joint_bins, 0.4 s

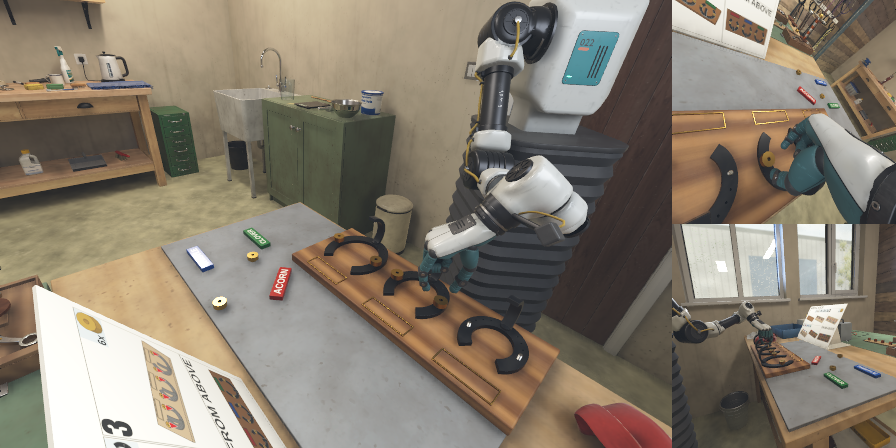R joints 23 2 81 -36 -100 80, 475 -351 76, -1 0 -100, 2 -100 0, 20, tips 15 22 124, 15 70 125, 6 43 68, -10 42 61, -22 40 55. Torso joints 442. Base. Camera 929 -525 447, -87 -4 -50, -7 100 5

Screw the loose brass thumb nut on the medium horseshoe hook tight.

127 128 130 128 129 126 51 128 130 128 128 128 128 128 129 130 128 128 131 129 127 131 128 128 128 128
